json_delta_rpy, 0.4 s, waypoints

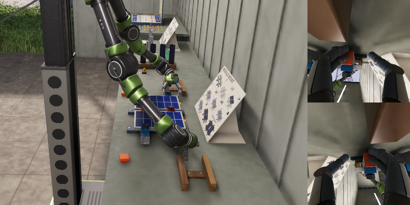R 486 -290 38, 0 75 -66, -100 -1 -1, 47, tips 0 -33 145, 12 32 146, -12 32 145. L 486 298 37, 0 -75 -66, 100 -1 1, 47, tips 0 33 145, 12 -32 146, -12 -31 145. Base. Camera 264 -1612 845, 5 91 -41, 100 -4 5

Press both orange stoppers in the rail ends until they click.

{"right": {"position": {"x": -0.5, "y": 16.8, "z": -4.0}, "rotation": {"roll": 0.5, "pitch": 0.3, "yaw": -0.4}, "index": {"index_x": 0.0, "index_y": -0.3, "index_z": 0.0}, "middle": {"middle_x": 0.0, "middle_y": 1.0, "middle_z": 3.1}}, "left": {"position": {"x": -0.6, "y": -17.7, "z": -3.5}, "rotation": {"roll": -0.6, "pitch": 0.3, "yaw": 0.4}, "grip": 0.38, "thumb": {"thumb_x": 0.0, "thumb_y": 0.7, "thumb_z": 0.8}, "index": {"index_x": 0.0, "index_y": -0.3, "index_z": 0.0}, "middle": {"middle_x": 0.0, "middle_y": -1.0, "middle_z": 2.0}}, "base": {"forward": 0.1, "left": 0.0, "turn_left": 0.0}}
